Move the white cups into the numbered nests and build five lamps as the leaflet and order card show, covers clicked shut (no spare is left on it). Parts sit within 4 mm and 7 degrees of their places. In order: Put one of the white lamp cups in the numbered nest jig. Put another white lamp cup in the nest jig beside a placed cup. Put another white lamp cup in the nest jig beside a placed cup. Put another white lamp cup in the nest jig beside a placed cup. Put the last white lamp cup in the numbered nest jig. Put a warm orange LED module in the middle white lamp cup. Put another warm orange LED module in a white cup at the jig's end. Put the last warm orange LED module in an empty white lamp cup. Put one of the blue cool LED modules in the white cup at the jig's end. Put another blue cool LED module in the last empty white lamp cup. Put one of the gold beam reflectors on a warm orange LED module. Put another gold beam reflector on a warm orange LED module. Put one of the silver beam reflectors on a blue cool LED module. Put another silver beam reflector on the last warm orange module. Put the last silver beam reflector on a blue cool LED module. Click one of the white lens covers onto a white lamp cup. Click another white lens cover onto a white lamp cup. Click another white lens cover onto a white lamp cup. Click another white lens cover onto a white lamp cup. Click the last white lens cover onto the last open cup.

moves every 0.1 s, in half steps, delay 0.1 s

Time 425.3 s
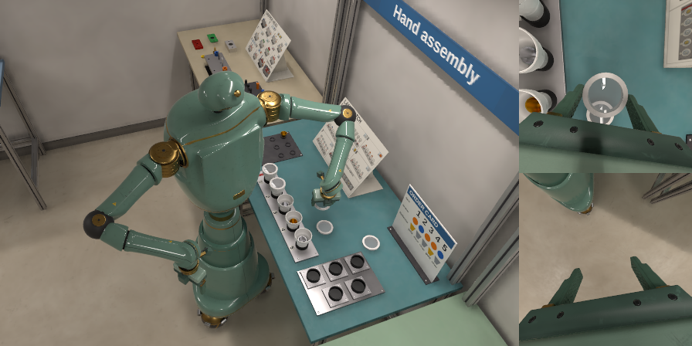C548 R443851432499600500583501445084e376771442 L567863540496594533599499516074e590772579

L384480506502462503500
L384482506501462502500
L401488503499468503500
L426494503499476503500
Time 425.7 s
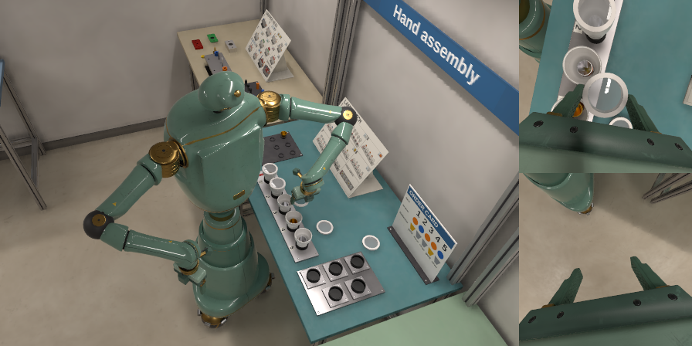C548 R443851432499600500583501445084e376771442 L543859541486594531591499542074e589771573

L454498501501484502500
L481500499
L496500500
hold
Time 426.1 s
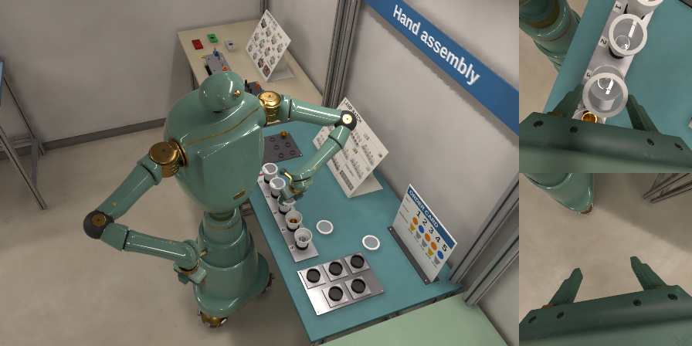C548 R443851432499600500583501445084e376771442 L535859541483594530586500550074e589772571

hold
L494506513
L490516522
L490522522
